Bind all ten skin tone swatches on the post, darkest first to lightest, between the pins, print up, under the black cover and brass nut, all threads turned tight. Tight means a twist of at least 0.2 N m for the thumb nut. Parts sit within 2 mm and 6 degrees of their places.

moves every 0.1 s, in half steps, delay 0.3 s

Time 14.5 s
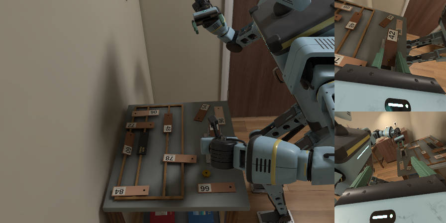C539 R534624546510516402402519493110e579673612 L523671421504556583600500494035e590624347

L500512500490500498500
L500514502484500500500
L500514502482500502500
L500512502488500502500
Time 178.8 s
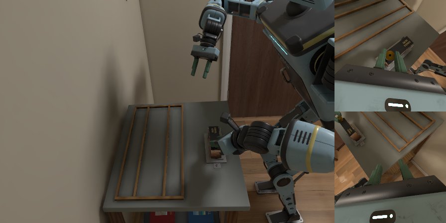C539 R516662507466576445415501553046e553617613 L521672417455565562581500559024e610619344

hold
hold
hold
hold
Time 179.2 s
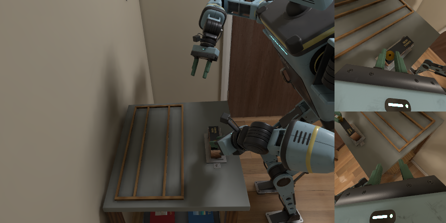C539 R516662507466576445415501553046e553617613 L521672417455564562581500559023e610619344

L500500500500500500519
hold
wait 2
L500500500498500498500
L500500502488502490500
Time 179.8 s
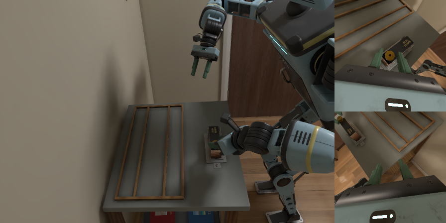C539 R516662507466576445415501553046e553617613 L521672417455564562581500559043e610619344

L500502502476502483500
L500502500470500479500
L500502498469498477500
L500502498467500477500
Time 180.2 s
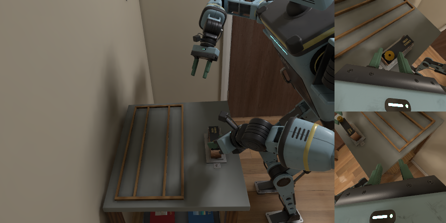C539 R516662507466576445415501553046e553617613 L521672417458570558581500559042e608619344

L502502498467500477500
L502502498469500477500
L502502498469500477500
L502502498467500477500e431472528
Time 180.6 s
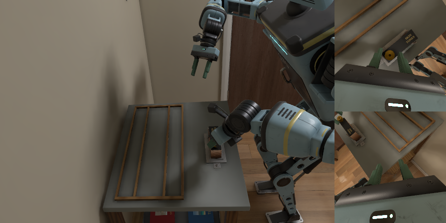C539 R516662507466576445415501553046e553617613 L522673417472588539581500559042e597616346

L502504496467500477500
L502504496469500477500
L502504498469500477500
L502500498480500486500
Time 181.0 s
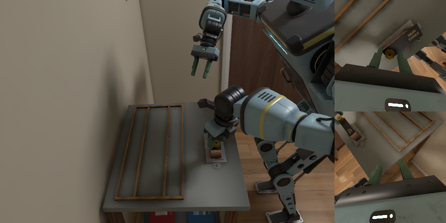C539 R516662507466576445415501553046e553616613 L522673417487598517581500559042e584611351

hold
hold
hold
hold
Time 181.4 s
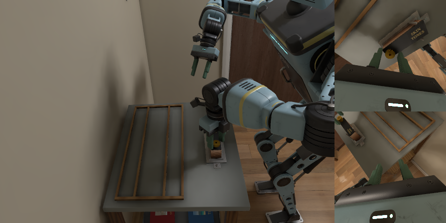C539 R515662507466576445415501553046e553616613 L522674416500600500581500559042e572607358

hold
hold
Re500500502 L500502500500456498492e496492504
L498502500500412498500
L498500500500394500500
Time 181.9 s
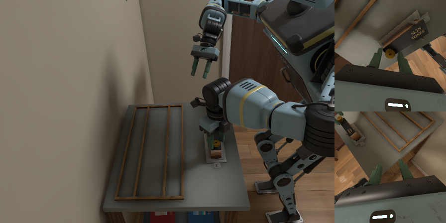C539 R516662507466576445415501553046e553616613 L522674416500600500581500559042e572607358

L500500500500392502500e502496500
L500502500498392500500
L498502502500392500500
L498500502500392500500e500498500
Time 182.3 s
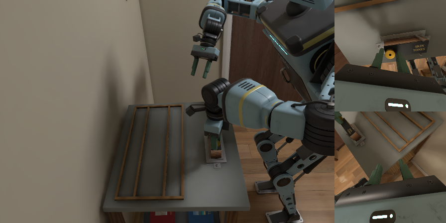C539 R516662507466576445415501553046e553616613 L522674416501600500532499595034e572607358

L500500500500392500500
L500500500500392500500e502492500
L500500500500392500500
L500498500498394500500
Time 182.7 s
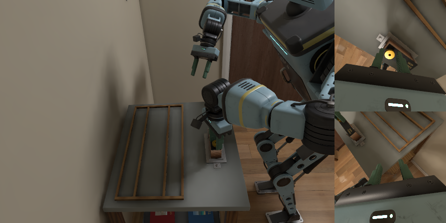C539 R516662507466576445415501553046e553616613 L522674416500600501463500593034e571606359

L500500500500394500500
L500502500500392500500e500496500
L500500498500400500500
L500500500500438500500
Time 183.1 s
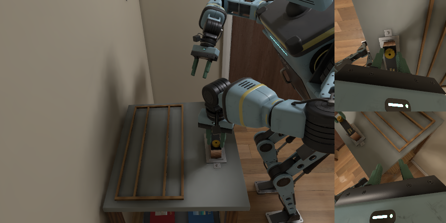C539 R516662507466576445415501553046e553616613 L522674416500600500404500529034e572605359

L500502500500476500500
L500500500500496500500
hold
hold
